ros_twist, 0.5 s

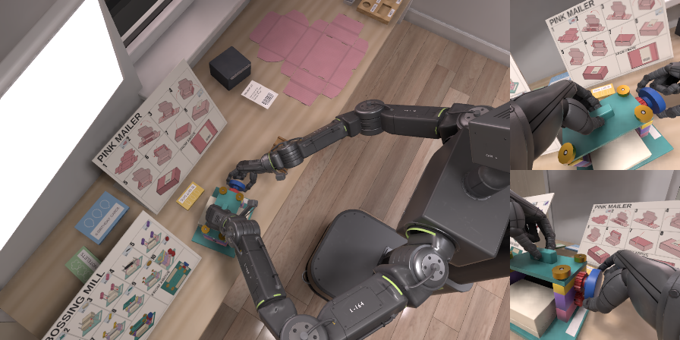R 581 186 78, 8 70 -71, 94 19 29, 30, tips 8 11 104, 11 70 104, 6 38 53, -9 36 47, -18 35 42. L 563 290 119, 7 -34 -94, -98 -20 0, 10, tips 12 -29 104, 19 -51 105, 5 -51 105, -9 -36 47, -18 -35 43. Base. Camera 339 505 1178, 19 -34 -92, -84 -53 2

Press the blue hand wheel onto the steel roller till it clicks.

right_twist: {linear: {x: 0.004, y: -0.017, z: -0.001}, angular: {x: 0.00, y: 0.00, z: 0.00}}
right_gripper: {position: 0.015}
right_thumb: {thumb_x: -0.002, thumb_y: 0.001, thumb_z: 0.001}
right_index: {index_x: 0.000, index_y: 0.000, index_z: 0.000}
right_middle: {middle_x: 0.000, middle_y: 0.000, middle_z: 0.000}
right_ring: {ring_x: 0.000, ring_y: 0.000, ring_z: 0.000}
right_little: {little_x: 0.000, little_y: 0.000, little_z: 0.000}
left_twist: {linear: {x: 0.000, y: 0.001, z: 0.000}, angular: {x: 0.00, y: 0.00, z: 0.00}}
left_gripper: {position: 0.000}
left_thumb: {thumb_x: 0.000, thumb_y: 0.000, thumb_z: 0.000}
left_index: {index_x: 0.000, index_y: 0.000, index_z: 0.000}
left_middle: {middle_x: 0.000, middle_y: 0.000, middle_z: 0.000}
left_ring: {ring_x: 0.000, ring_y: 0.000, ring_z: 0.000}
left_little: {little_x: 0.000, little_y: 0.000, little_z: 0.000}
cmd_vel: {linear: {x: 0.000, y: 0.000}, angular: {z: 0.002}}
